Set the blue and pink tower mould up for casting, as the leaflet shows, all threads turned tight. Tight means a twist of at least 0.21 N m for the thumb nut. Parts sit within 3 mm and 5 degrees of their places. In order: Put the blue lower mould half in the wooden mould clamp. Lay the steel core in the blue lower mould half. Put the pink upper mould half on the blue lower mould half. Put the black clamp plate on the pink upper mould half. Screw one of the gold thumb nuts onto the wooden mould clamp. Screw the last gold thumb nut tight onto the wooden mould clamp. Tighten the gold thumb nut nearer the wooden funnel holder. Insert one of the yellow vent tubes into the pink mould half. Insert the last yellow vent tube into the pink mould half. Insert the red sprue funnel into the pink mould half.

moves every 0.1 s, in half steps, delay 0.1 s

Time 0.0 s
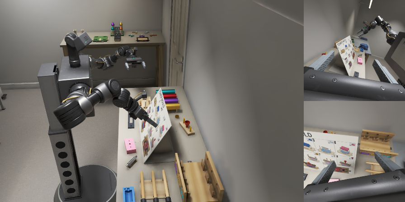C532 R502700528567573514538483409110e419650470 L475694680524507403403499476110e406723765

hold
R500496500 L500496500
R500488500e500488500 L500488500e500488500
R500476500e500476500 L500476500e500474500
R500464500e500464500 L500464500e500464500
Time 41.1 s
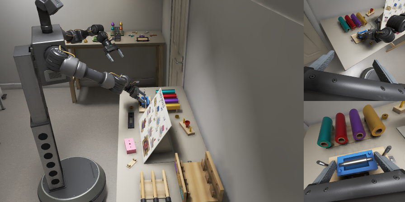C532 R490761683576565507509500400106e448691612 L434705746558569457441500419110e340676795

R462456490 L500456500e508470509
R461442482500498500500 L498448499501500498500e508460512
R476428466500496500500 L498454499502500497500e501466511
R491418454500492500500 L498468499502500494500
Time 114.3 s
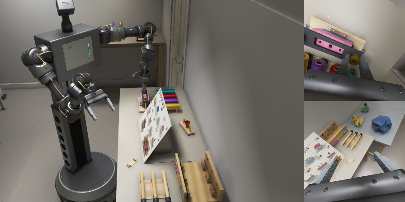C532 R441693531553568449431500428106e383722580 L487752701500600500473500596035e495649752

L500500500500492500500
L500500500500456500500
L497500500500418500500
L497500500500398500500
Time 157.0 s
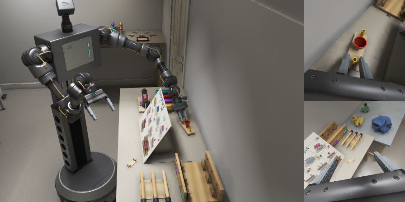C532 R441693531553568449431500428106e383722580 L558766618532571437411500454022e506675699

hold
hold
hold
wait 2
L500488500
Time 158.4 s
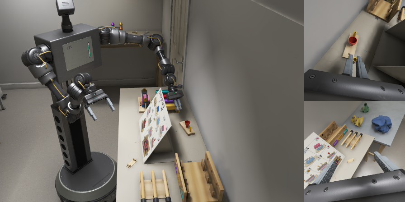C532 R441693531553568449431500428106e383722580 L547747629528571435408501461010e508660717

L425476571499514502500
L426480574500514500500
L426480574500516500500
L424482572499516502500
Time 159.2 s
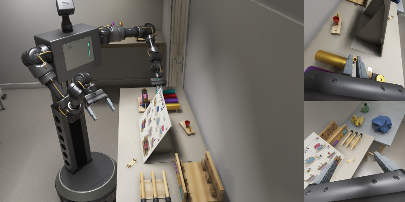C532 R441693531553568449431500428106e383722580 L516739661513571431402500482010e493651754

L423494574499516502500
L423498574499514502500
L426506574500514500500
L429514569500514500500
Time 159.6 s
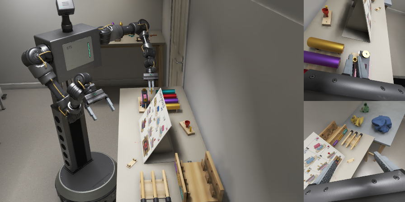C532 R441693531553568449431500428106e383722580 L499738677505571429400500492010e481647768

L436520561500514500500
L459528542
L482532519502504501500
L493522505
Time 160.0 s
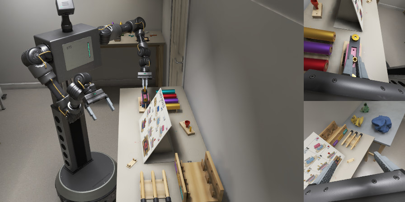C532 R441693531553568449431500428106e383722580 L489742687501570429400500500010e474644774

L500508500
hold
hold
hold
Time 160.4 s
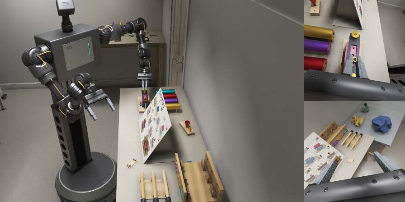C532 R441693531553568449431500428106e383722580 L488745688499571430400500501010e475645773

hold
L501508498
L501518498497500500500
L500520497
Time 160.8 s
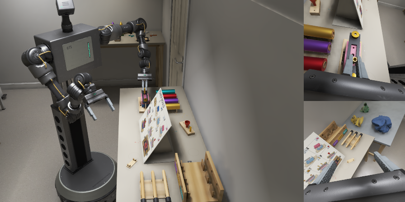C532 R441693531553568449431500428106e383722580 L488746688499571430400500500010e476645773

L498518499
L500518500
L500518500
L500512500
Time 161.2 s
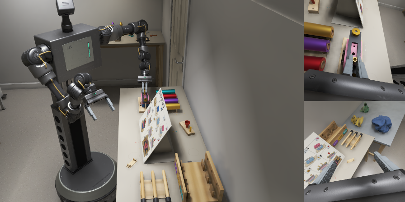C532 R441693531553568449431500428106e383722580 L488750688499570429400500501010e478647770

hold
hold
L500504500502500501514
hold
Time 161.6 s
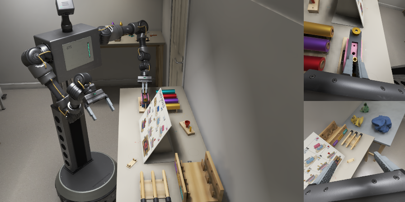C532 R441693531553568449431500428106e383722580 L488751688500570429400500500010e479648770

hold
hold
hold
hold
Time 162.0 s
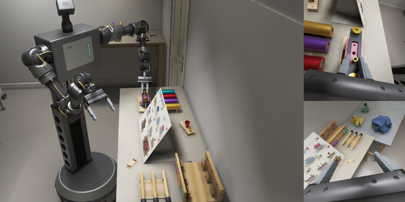C532 R441693531553568449431500428106e383722580 L488751688499570429400499501024e479648769

hold
hold
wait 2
L500486513
L500472526
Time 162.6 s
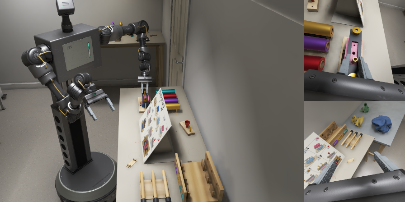C532 R441693531553568449431500428106e383722580 L488751688499570429400499501024e479648769

L500460536
L500452538500498500500
L513440518501492498500
L525432492504486501500
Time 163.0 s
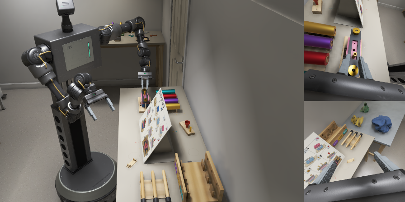C532 R441693531553568449431500428106e383722580 L488745694499570429400499500024e471642776

L532432469507482501500
L534442461507482501500
L530454465506486499500
L522468476503490500500
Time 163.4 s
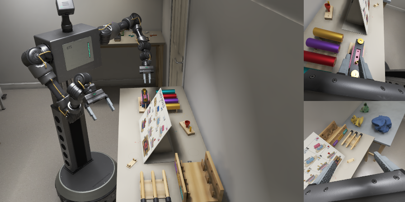C532 R441693531553568449431500428106e383722580 L495730690508573433401500488024e466638780

L510484488
L501496496500498500500
L500500500
L500500500
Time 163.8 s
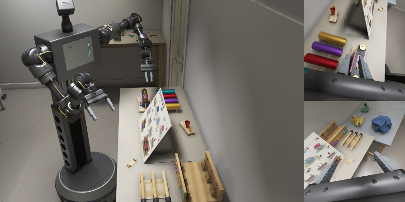C532 R441693531553568449431500428106e383722580 L497726687511574434401500483024e466638779

hold
hold
B500500495
B500500482
R498500499 B500500464
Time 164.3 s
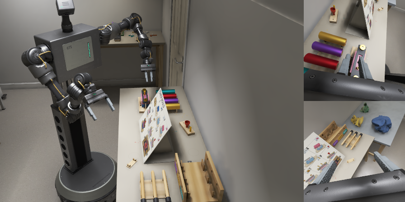C532 R441693531553568449431500428106e383722580 L498726687511574434401500483024e467638779

L499500494 B500500448
R497502495 B500500439
R497502495 L499498494 B500500436
B500500443
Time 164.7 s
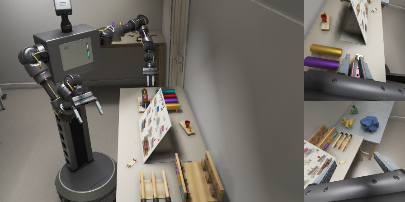C532 R422693521546568442422500438106e372722578 L500726668502574433400500497024e482638764

B500500456
B500500473
R502498504 L501500506
R505498504 L501500506
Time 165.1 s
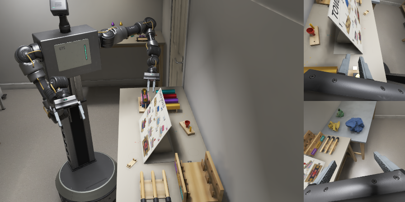C532 R403693514538568437414500449106e361722578 L500725648493574434401500511024e496638746

hold
hold
hold
hold
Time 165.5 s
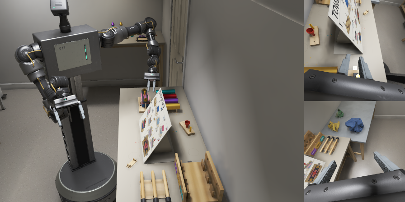C532 R403693515537568437414500449106e361722578 L500725649493574433401500511024e495638747

L500478500
L500454500
L501428498
L505410497500498500500
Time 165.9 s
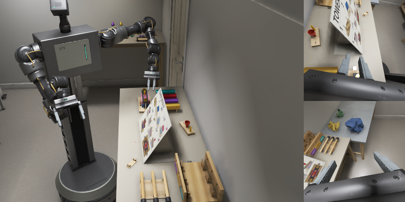C532 R403693514537568437414500449106e361722578 L500721649493574433401500511024e493637748

L517400488503494500500
L532404477504490501500
L547412466506488499500
L561426459506484499500
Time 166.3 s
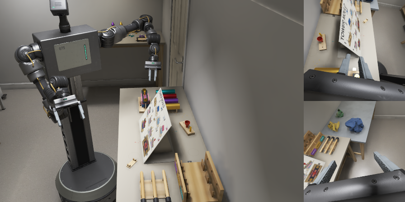C532 R403693514538568437414500449106e361722578 L504701647496575434400500507024e490634751

L574462452506484499500
L584498447506484499500
L584534449504486501500
L580556454504488501500
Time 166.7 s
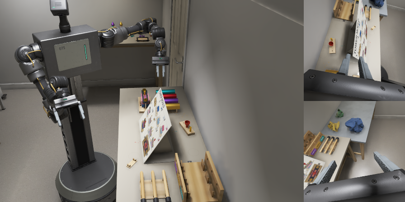C532 R403693514537568437414500449106e361722578 L519692637503578437400500495024e500637740

L574570459504492498500
L567578464504492498500
L566582466503492500500
L566582466503494500500
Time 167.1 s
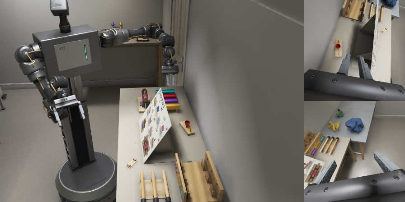C532 R403693514537568437414500449106e361722578 L533703629506580440401500489024e509643728

L566582466502494497500e526534439
L566584466502494497500e524534435
L565582467501494498500e522538431
L563584466503494500500e517542427
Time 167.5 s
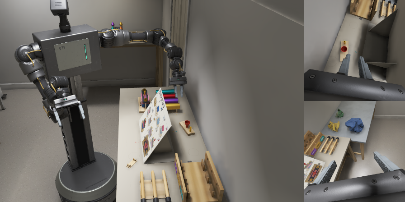C532 R403693514537568437414500449106e360721578 L548722620509581442401499484024e515650714

L560586463504494498500
L552586457502494497500
L536584455
L523582455
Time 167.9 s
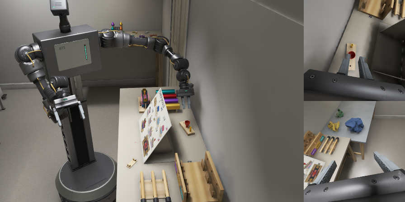C532 R403693514537568437414500449106e361722578 L561739612511582444402499480024e518660698

L514564463
L507544475
L504522488
hold
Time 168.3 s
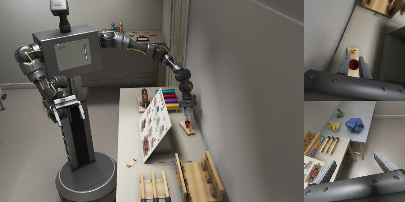C532 R403693514537568437414500449106e361722578 L564753604511582444402500479024e517668684

hold
hold
hold
hold
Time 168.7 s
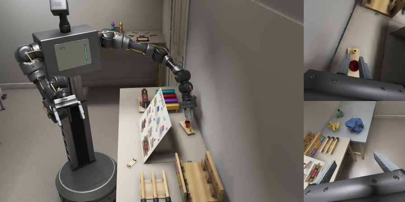C532 R403693514537568437414500449106e361722578 L565754603512582444402500479024e517669683

L502516488
L505532478
L504542470
L505542468
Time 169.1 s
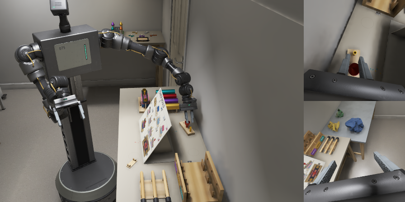C532 R403693514537568437414500449106e361722578 L565758600512582444402500479024e516671679

L504540470
L503532477
L502518488
hold
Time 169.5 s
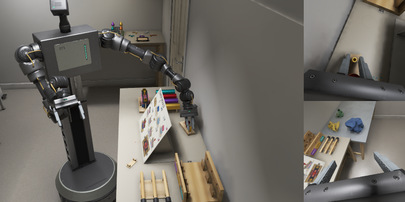C532 R403693514537568437414500449106e361722578 L566766595512582444402500480024e512677666

hold
L502498501500498500476
hold
L500500500
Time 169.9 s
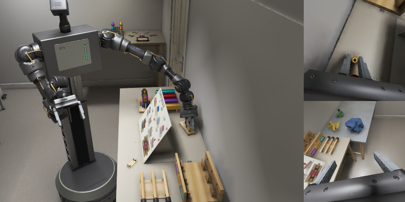C532 R403693514537568437414500449106e361722578 L566766595512582444402500479013e512677665

hold
hold
hold
L500488500
L500472500
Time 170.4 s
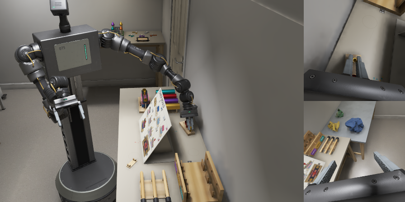C532 R403693514537568437414500449106e361722578 L566766595512582444402500479010e512677665

L500450500
L498432503
L490416515502502501500
L478418534
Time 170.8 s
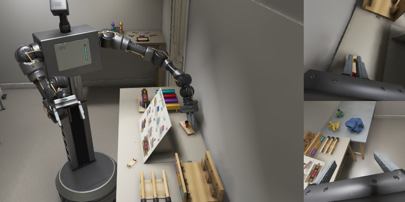C532 R403693514537568437414500449106e361722578 L566754595513582444402500478010e515671672

L461444561499504502500
L447472583499506502500
L441490596499506502500
L441494596500506500500
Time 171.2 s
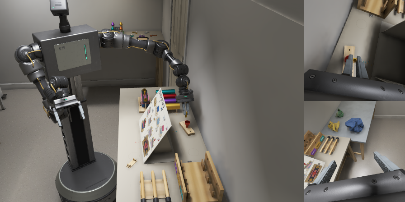C532 R403693514538568437414500449106e361722578 L559744606511582444402500481010e518663692

L438496597500506500500
L439494592499506502500
L436494592499506502500
L433496590500506500500
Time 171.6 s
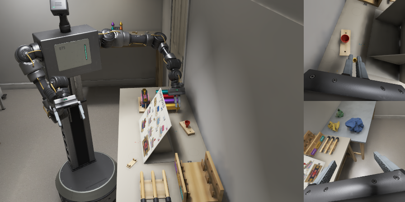C532 R403693514537568437414500449106e361722578 L546743627509582444401501484010e514656715

L430496587500506500500
L427496585
L421496580499504502500
L416498573499504502500
